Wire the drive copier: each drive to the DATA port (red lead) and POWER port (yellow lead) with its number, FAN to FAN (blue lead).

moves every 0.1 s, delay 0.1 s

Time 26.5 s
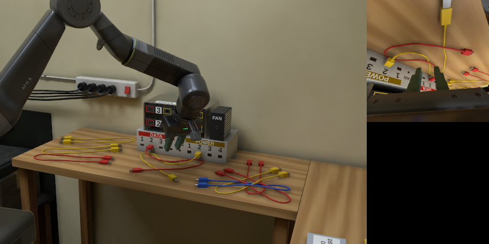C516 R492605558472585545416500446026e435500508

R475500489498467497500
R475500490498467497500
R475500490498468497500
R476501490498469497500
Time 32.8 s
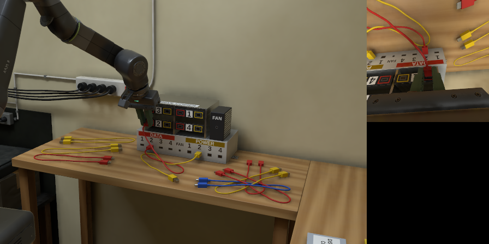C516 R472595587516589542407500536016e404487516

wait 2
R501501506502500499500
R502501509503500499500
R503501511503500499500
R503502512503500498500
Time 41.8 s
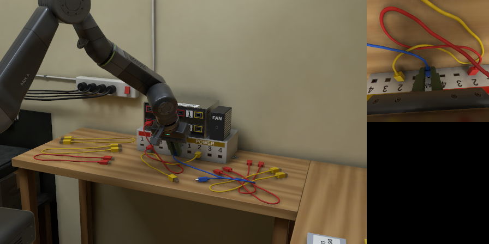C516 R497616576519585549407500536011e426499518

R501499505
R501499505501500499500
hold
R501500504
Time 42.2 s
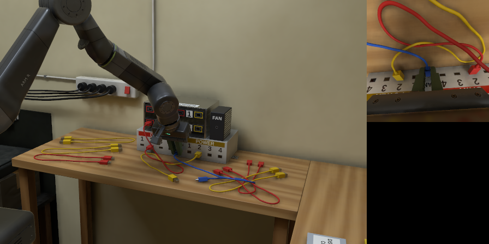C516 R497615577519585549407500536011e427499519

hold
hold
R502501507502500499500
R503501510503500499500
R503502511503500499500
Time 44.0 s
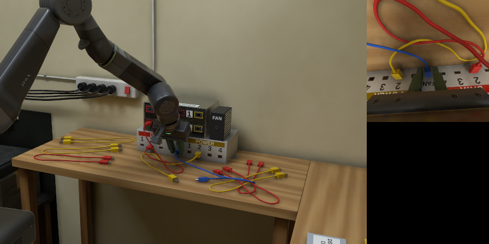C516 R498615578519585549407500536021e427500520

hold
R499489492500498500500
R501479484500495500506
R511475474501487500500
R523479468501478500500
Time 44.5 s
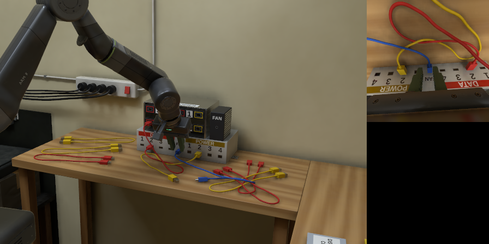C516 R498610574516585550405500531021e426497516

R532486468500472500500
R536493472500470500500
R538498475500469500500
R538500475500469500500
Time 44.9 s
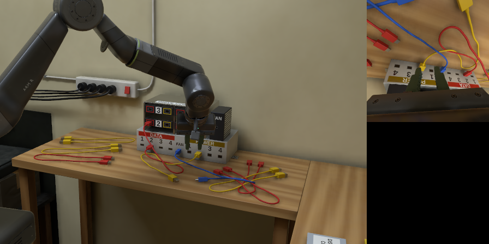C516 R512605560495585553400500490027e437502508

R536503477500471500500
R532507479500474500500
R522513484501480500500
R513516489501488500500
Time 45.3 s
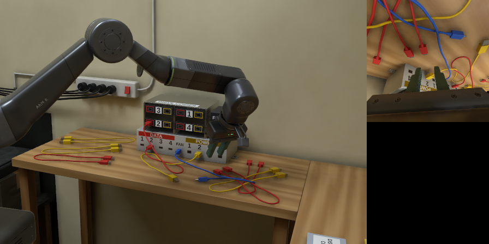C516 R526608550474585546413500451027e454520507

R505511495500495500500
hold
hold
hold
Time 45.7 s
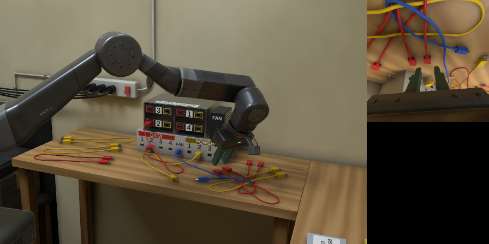C516 R529612548471585544417500445027e460527506

R500507500
R500515500501500500500
R499519500
R499516500
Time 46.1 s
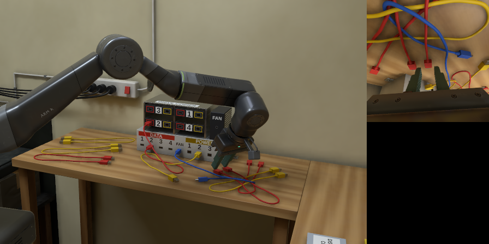C516 R529616549471584545417500445027e461529507

R499508500
hold
hold
R499499499500500500473
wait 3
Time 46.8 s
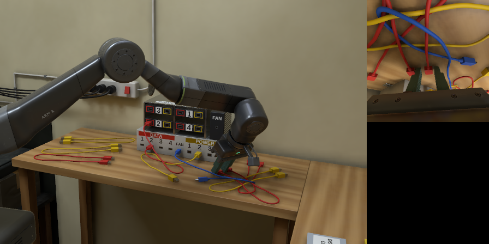C516 R529619549471584545416500445027e462531507

hold
hold
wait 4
R496486500500502500500
R490472502500505500500
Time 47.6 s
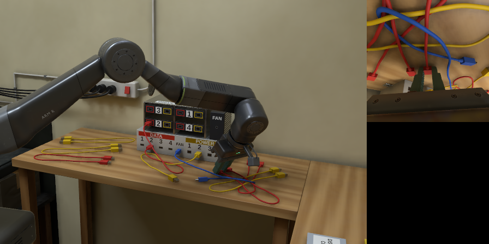C516 R529619549471584545416500445016e461530507

R477465507501513500500
R464467512503521501500
R455472516504526502500
R451479517504528502500
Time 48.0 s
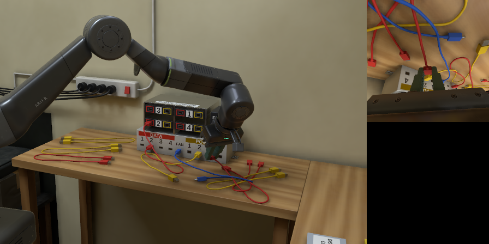C516 R520607552479583551408501461016e451514505

R449484517504530501500
R449486517504530500500
R452491519503529500500
R458499521503526500500
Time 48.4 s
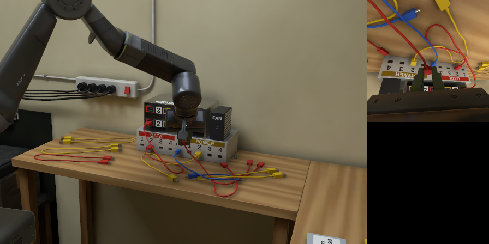C516 R500600561503579561400501504016e428494504

R470511522503519500500
R483521521502513500500
R494526519501507500500
R500525516
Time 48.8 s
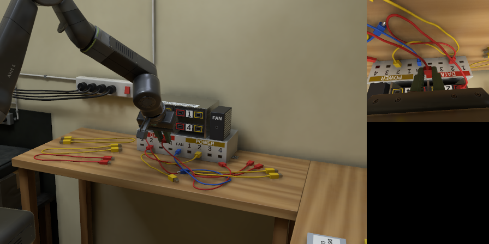C516 R487604571521577560406500534016e417489508

R503523513
R503520511
R501512506
hold
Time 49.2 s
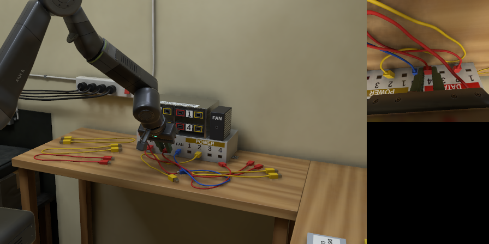C516 R489614577523577560407500536016e423495515

hold
hold
R500498502
R501497505500501500500
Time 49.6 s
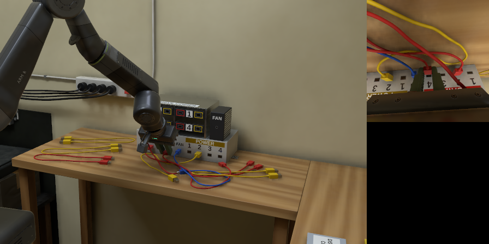C516 R489615577523577560407500536016e424496516

R501498507
R501499506
R501499505
R501498505
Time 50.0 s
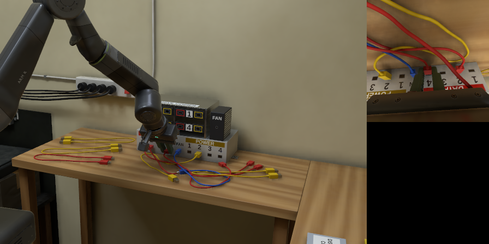C516 R489615580523577560407500536016e424496517

R501499505
R501499506501500499500
hold
R501499504
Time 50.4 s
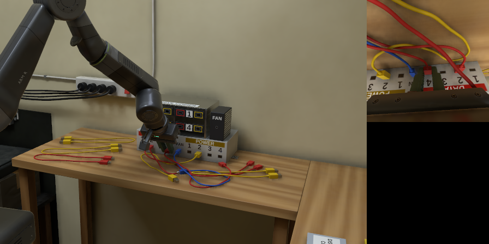C516 R490615581523577559407500536016e424497518

hold
hold
R502500506502500499500
R503500509503500499500
R503501511
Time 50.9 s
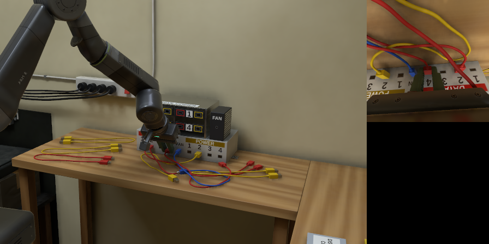C516 R490615582523577560407500536016e424497518

R503501510502500499500
hold
hold
R501500504501501499500
R500498499499501500500
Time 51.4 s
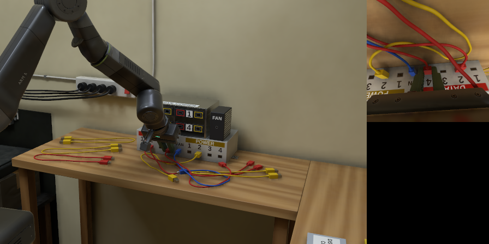C516 R490615582523576560407500536016e424498518

R499498498
R499498499500500500510
hold
hold
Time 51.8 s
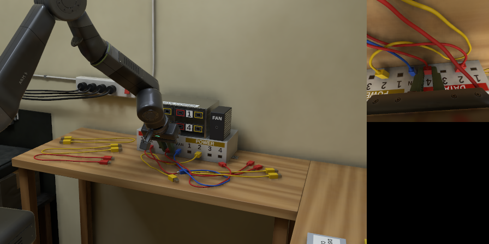C516 R490615582523577559407500536016e424497518

hold
hold
hold
R497489491500502500500
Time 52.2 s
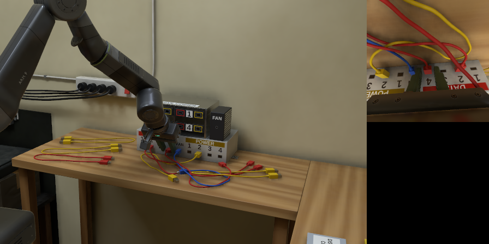C516 R490615582523577559407500536026e424497518

R496480481499506500500
R497476469498515501500
R500481463496523502500
R502487467496524502500
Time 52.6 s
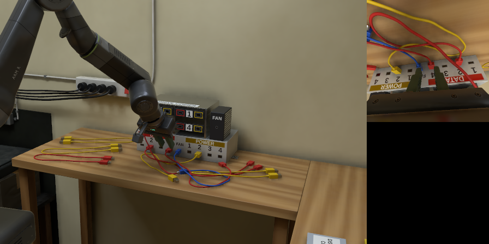C516 R489608572530579554413500550026e418491513

R502494475497521501500
R503497479498519501500
R503498481498519502500
R503499482498519502500
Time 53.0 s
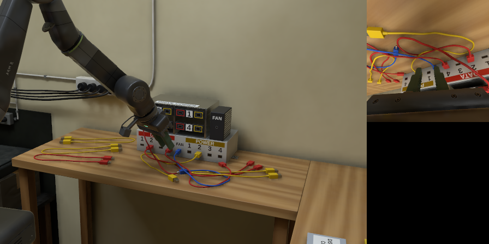C516 R490605562542582539432500574026e411487511

R503500482498519502500
R503499482499519502500
R504499479499524502500
R505500476499529503500
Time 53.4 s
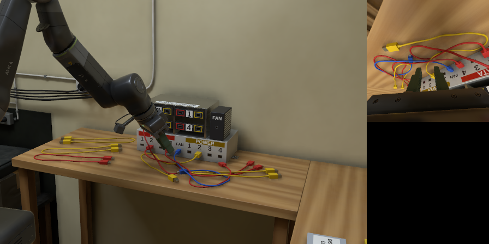C516 R491605554548584524456500590026e411487511

R505500477499532503500
R504499479499533503500
R503499482500532503500
R503500484500532502500
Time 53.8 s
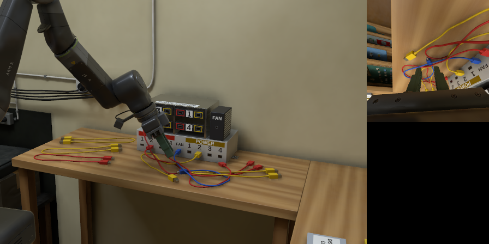C516 R493605545549587500501500600026e411487511

R502500486500532502500
R501500489500532502500
R501500490501531501500
R501501492501530501500
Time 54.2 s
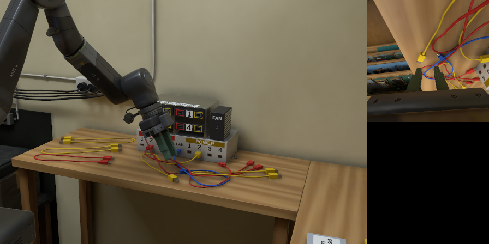C516 R494606539541589479546500589026e413490515

R501503492500529501500
R500507493500527501500
R500512494500521500500
R500515496500514500500
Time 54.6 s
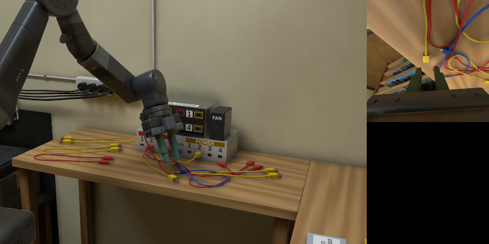C516 R494608536528589465578500563026e418495520

R499511497500507500500
R499503499
hold
hold
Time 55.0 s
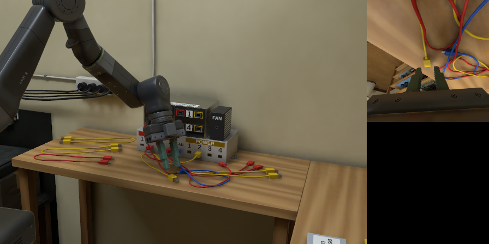C516 R494612535525589462584500555026e422498522

R499507499501499501500
R499515499502498501500
R499518499502498501500
R499515499
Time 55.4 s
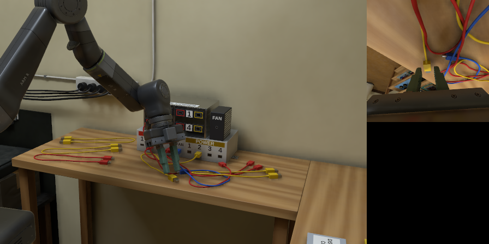C516 R494616535525590464582500557026e423499523

R499509499
hold
hold
R499499499500500500474
hold
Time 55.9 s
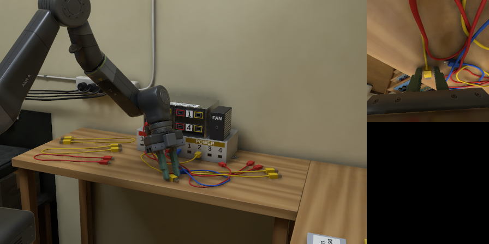C516 R494620535524590465582500557026e425501524

hold
hold
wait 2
R499485501500497499500
R498472504500492499500
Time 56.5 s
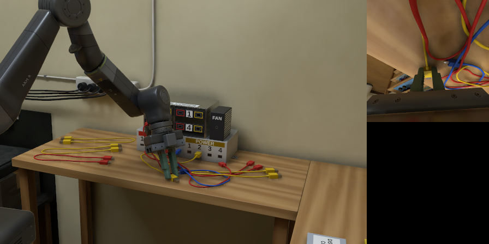C516 R494620535524590465582500557016e424500524

R495466509501483500500
R493470514500474500500
R491476516500469500500
R491482517500467500500
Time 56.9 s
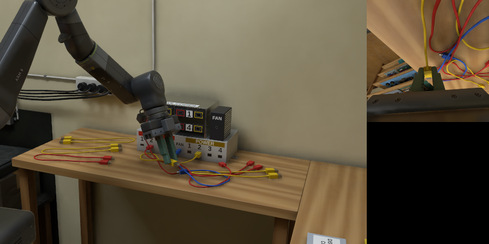C516 R493607540534590474562500579016e414492518

R492486517500467500500
R492488518500468500500
R492489517500468500500
R492489517500468500500
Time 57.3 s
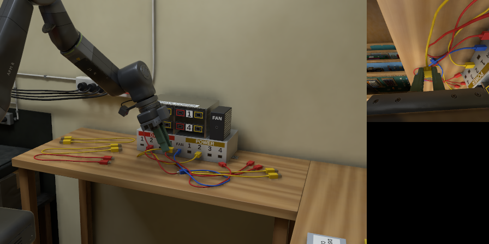C516 R490602547542590490524500597016e409488514

R492489517500468501500
R492489517500467501500
R493488517500467500500
R492488517500468500500
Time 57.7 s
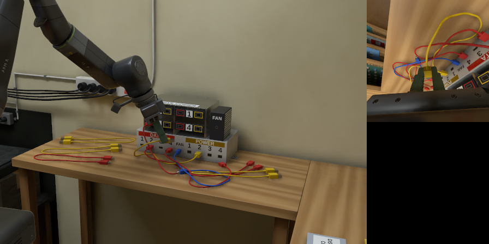C516 R487597555541590510476500597016e405485510

R492489517500468500500
R492489517500467500500
R493491518500468500500
R494493519500470500500
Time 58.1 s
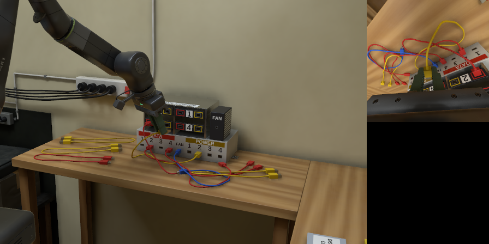C516 R485593562533590528435500576016e404483507

R495498521500472500500
R497502524500475500500
R500507523500483500500
R502511519500491500500
